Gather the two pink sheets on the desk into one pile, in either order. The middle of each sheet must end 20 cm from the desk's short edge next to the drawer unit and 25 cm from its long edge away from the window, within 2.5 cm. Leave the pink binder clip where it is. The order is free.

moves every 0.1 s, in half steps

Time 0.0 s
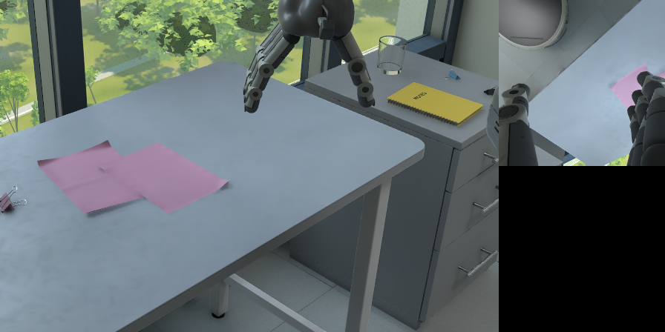C530 R529626526500600500400500497152t500408676i530590678m500590678r470590678e597491497

hold
Rt500509504i500495502m500495502r500495502
Rt500540512i500476509m500476509r500476509
Rt500581510i500449512m500449512r500449512
Rt500611490i500436509m500436509r500436509
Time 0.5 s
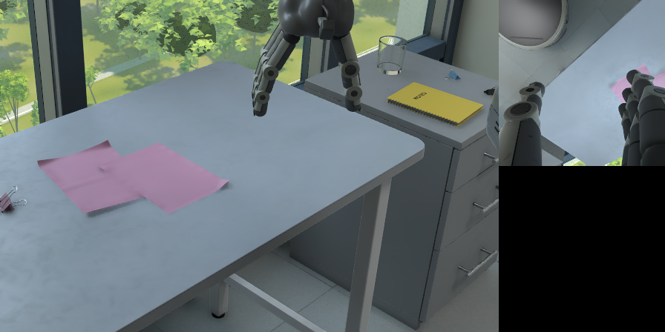C530 R529626526500600500400500497103t500441687i530567687m500567687r470567687e597491497

Rt500602474i500444502m500444502r500444502
Rt500567473
hold
Rt500523485m500481498
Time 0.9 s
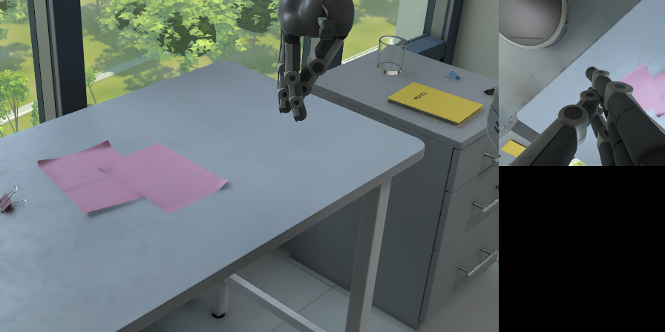C530 R529626526500600500400500497000t500519677i530514689m500535692r470514689e597491497

Rt500520486m500480498
R493504507500496503500t500519486m500480499
R482512521497490506500t500519485m500477498
R467522538494484511500t500519484m500482499
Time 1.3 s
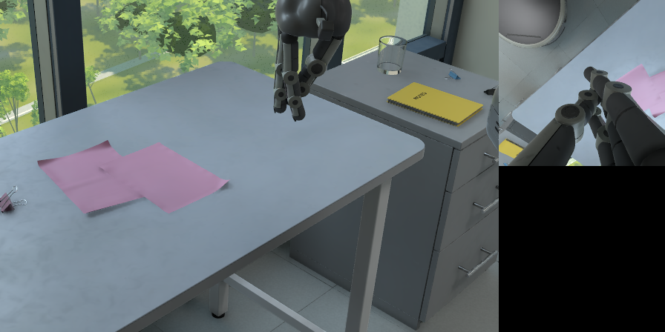C530 R527627527499600500400499494000t500521676i530511689m500537692r470511689e596492499

R454534551491478517500t500520483m500478498
R449542556491474520500m500478498
R447548558493474521500t500521482m500479498
R449552556491474523500t500527476m500480498
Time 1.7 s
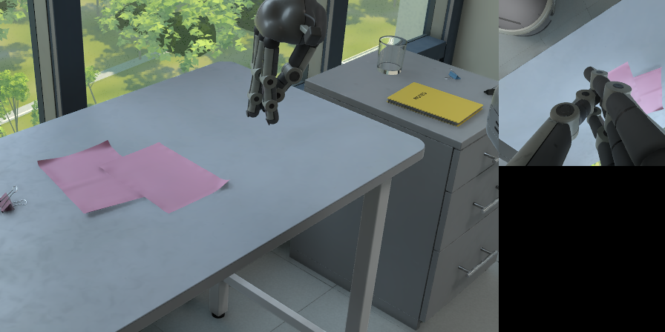C530 R516636539486599492404485475000t500520675i530511689m500536692r470511689e590500514

R452554553491472523500t500523480m500481498
R454558554491472523500t500522480
R454560551491474523500t500522478m500480499
R456564549491474523500t500518481m500485499
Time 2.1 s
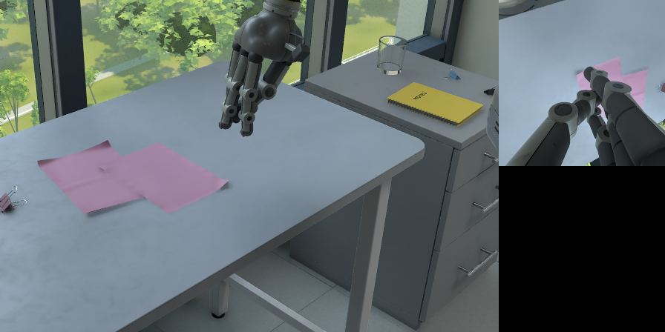C530 R505648550474595481415468458000t500522672i530511689m500538692r470511689e588514535

R457566548491474523500t500519481m500481499
R459568546491474523500t500518482
R459568546493474521500t500519482
R464562538493476518500t500520482
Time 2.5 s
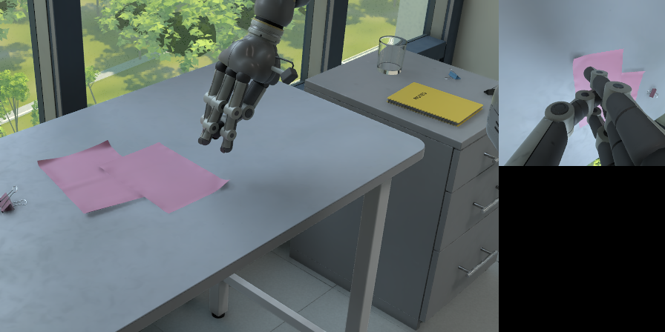C530 R495663560466588468431453445000t500521672i530511689m500538692r470511689e588537553

R474548528494482514500t500520483
R486528517499490510500
R496510507t500519484m500481498
R499500499500500503500t500520484
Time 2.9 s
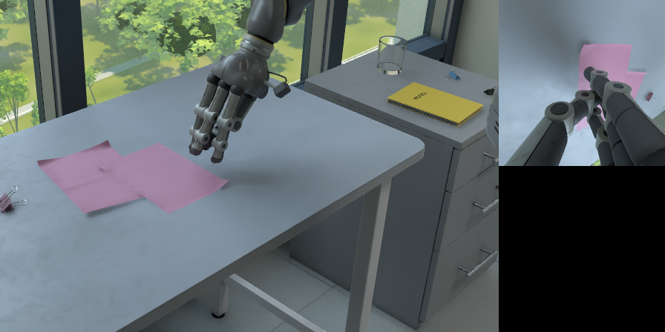C530 R492670564463585463439447440000t500521672i530511689m500538692r470511689e588550558

Rt500519485m500482497
Rm500485498
R500512500m500483498
R500530500m500482499
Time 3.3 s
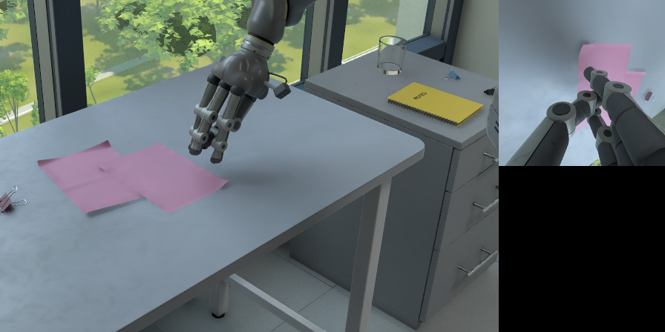C530 R492671564462585463440447440000t500524670i530511689m500538691r470511689e588550559

R500540500t500517485m500481499
R500536500t500516486m500481499
R501522499
Rt500518486m500479498
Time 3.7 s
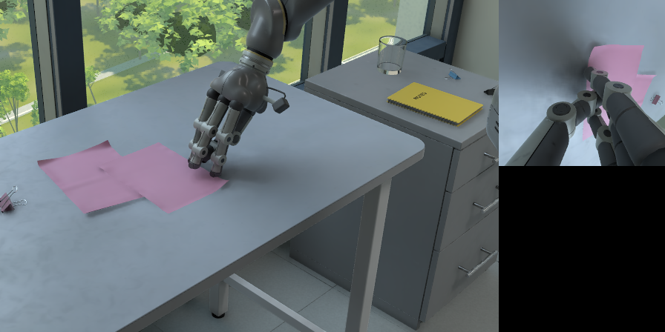C530 R492677564462585463440447440000t500524670i530512689m500539692r470512689e587555560

Rt500519487m500478498
Rt500520486m500477498
Rt500521486m500476498
R489506497t500520486m500474498
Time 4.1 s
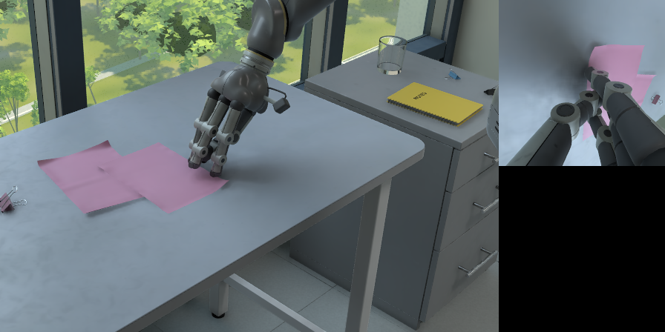C530 R492677564462584463440446441000t500526671i530512689m500541692r470512689e588556560

R470506498501502499500i500498500m500474498r500498500
R434506493501508499500t500519486m500474498
R395506485501512499500m500470497
R374506470500512500500t500517488m500473498r500499500e411546444
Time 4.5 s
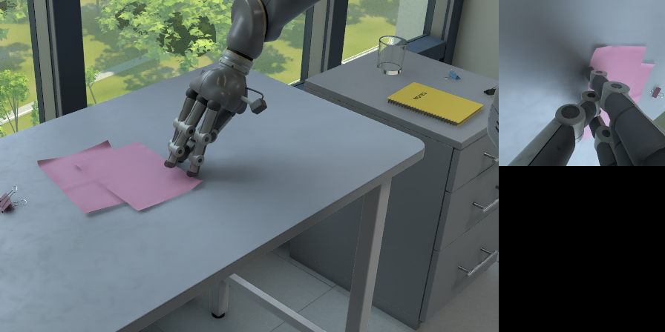C530 R481677563461585464438447443000t500527671i530512689m500543692r470512689e578561555

R372506455501510499500i500499500m500469498
R407506460501508499500i500501500m500471498r500501500
R459506479t500515489i500498499m500472499r500501500
Rt500516489i500498499m500468498r500501500
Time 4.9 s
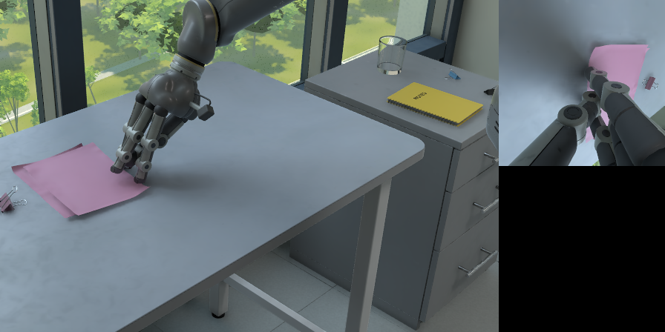C530 R459677556459585466434447447000t500527672i530512689m500545692r470513690e565568545

R500506500501500501500r500499499
Rr500497499
Rt500515489r500496499
R499496499501502499500t500515490r500496499
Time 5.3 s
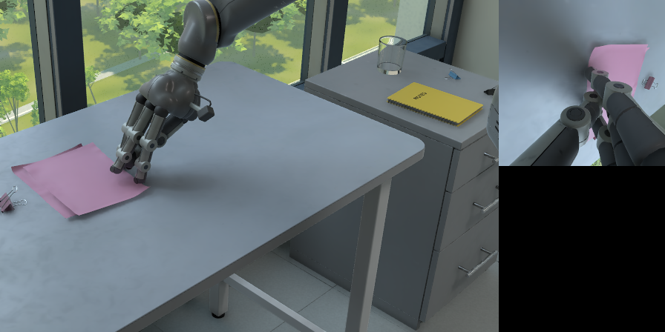C530 R459677556458585466434447447000t500527672i530512689m500545692r470513689e565568545

R497480497501506499500i500497499
R483474491500516500500i500498500
R463476483500528500500i500501500r500501500
R449492474500534500500
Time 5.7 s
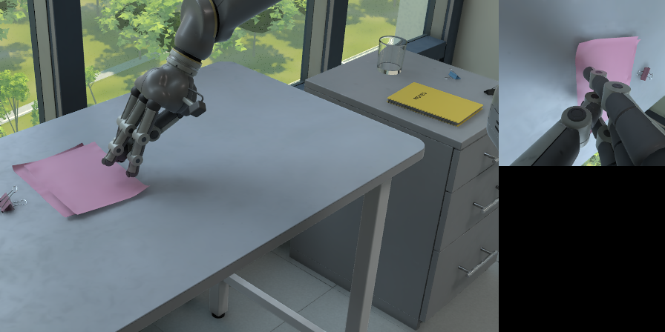C530 R455673554455585472428447455000t500527672i530511689m500545692r470510688e564563543

R442508473500536500500t500514491i500501500m500468497
R458520480500530500500t500513491m500469497
R482526490501518501500t500512492m500469496
R510520507501510501500t500510493m500470496
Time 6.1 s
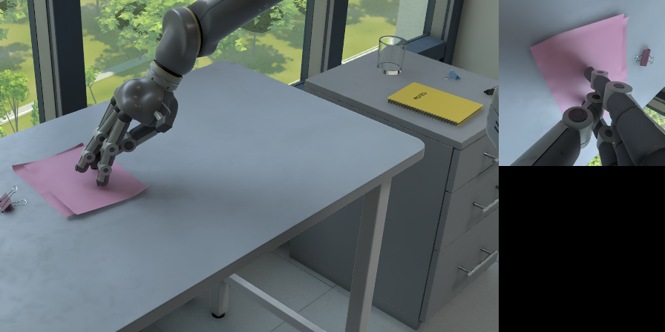C530 R446677550450585482420447471000t500529671i530512689m500544691r470511688e558563536

R531508520t500511493m500470496
R556506534m500470497r500499500
R578506547t500511493m500467497r500498500
R590506554i500496500m500469498r500497500
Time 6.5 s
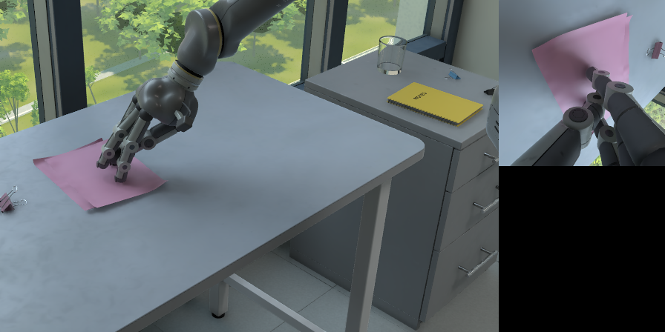C530 R456677557449584483420446473000t500530671i530515689m500544691r470514689e566558544

R593504557t500511492i500495499m500468497
R592504556m500468498r500495499
R592506556t500512492i500493498r500494499
R592506556r500495499
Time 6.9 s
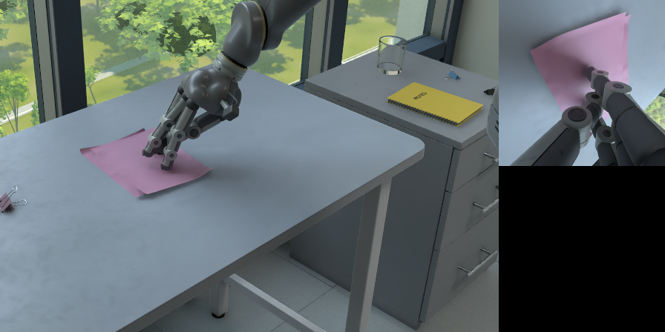C530 R476677569449584483420446473000t500529671i530513689m500544691r470513690e580553555

R593506557i500494499m500469498
R593506557m500469498r500494498
R593506557m500470498
R593508557i500494498
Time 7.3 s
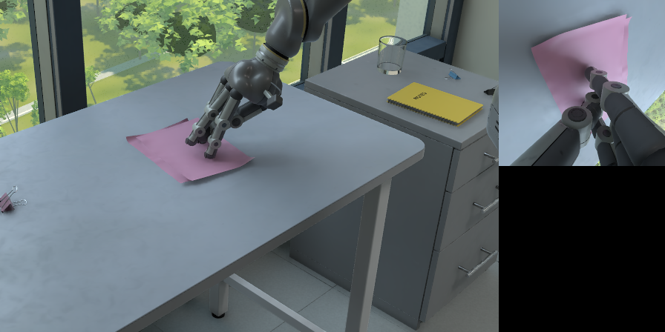C530 R495677581449584483420446473000t500529672i530512689m500545691r470511689e596551563

R592508556m500468498e561494522
R593508557i500495498m500470498
R594506556i500495498m500468498
R594506556m500472499
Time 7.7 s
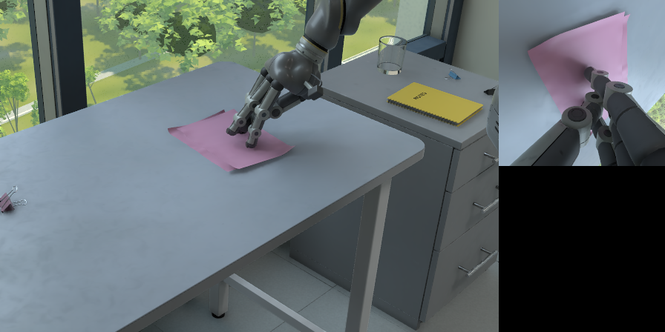C530 R514677593449584483420446473000t500528672i530511688m500545692r470511689e610550568

R593508557i500495499m500468498
R580508550
R563506539
R539506523
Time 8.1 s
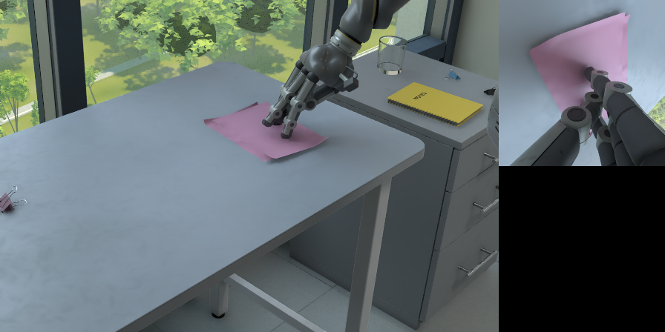C530 R530677603449584483420446473000t500528672i530512689m500545692r470512689e622551570

Ri500495499
hold
hold
R503486500
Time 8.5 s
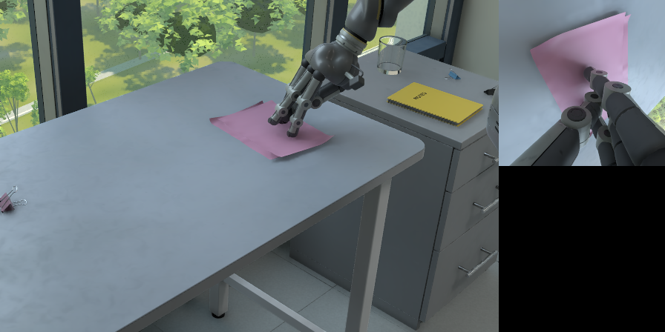C530 R533677605449584483420446473000t500528672i530511689m500545692r470511689e623551571

R504462499
R509428492i500501500r500500501
R516406482i500503501r500503501
R526402469t500514491i500504501m500468497
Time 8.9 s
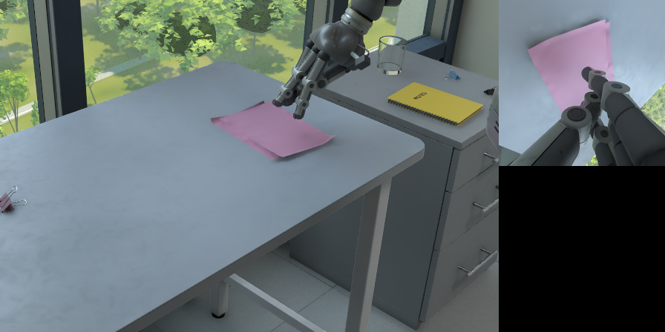C530 R535663603449585483420447473000t500528672i530509688m500545692r470511689e626539566

R534412461t500513491m500469497e529414458
R533434462m500470497r500498499e524432462
R526456469t500512490m500472498r500506501e521456473
R514480483t500511490m500473498e513480487
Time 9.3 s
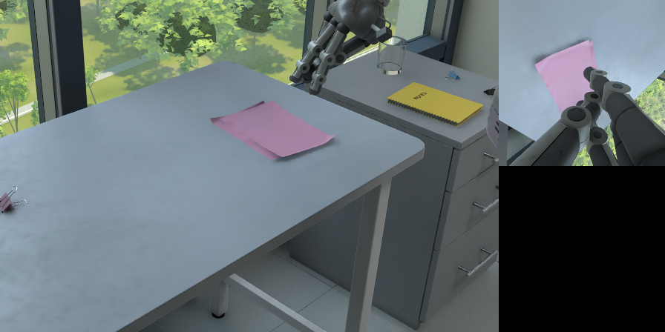C530 R542648595450585484420447473000t500528672i530511689m500543691r470501687e632524558

Rt500511489r500510502e503496497
Rt500513488m500475499
Rt500514487
R500500500t500515486m500478499
